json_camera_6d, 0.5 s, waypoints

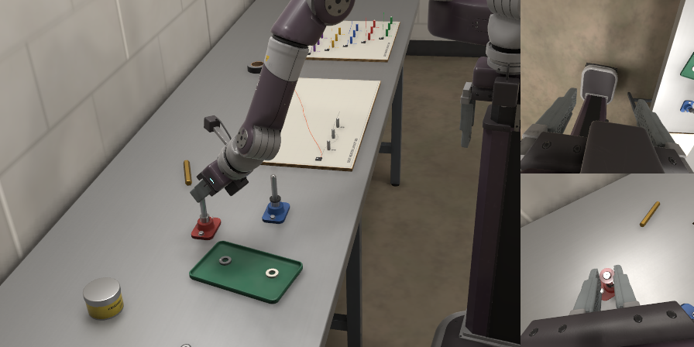R -114 34 1412, -50 41 76, 61 -45 65, 23. L 362 -49 1051, 8 86 51, -91 -14 38, 94. Camera 840, -8 -86 -51
{"right": {"position": [-0.114, 0.034, 1.412], "rotation": [-0.612, -0.791, 0.026, 0.612, -0.453, 0.648], "gripper": 0.023}, "left": {"position": [0.362, -0.049, 1.051], "rotation": [-0.398, 0.498, -0.771, -0.914, -0.141, 0.381], "gripper": 0.094}}

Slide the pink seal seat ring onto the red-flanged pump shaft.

{"right": {"position": [-0.110, 0.072, 1.435], "rotation": [-0.611, -0.791, 0.025, 0.613, -0.453, 0.648], "gripper": 0.017}, "left": {"position": [0.363, -0.049, 1.051], "rotation": [-0.398, 0.497, -0.771, -0.914, -0.141, 0.380], "gripper": 0.094}}
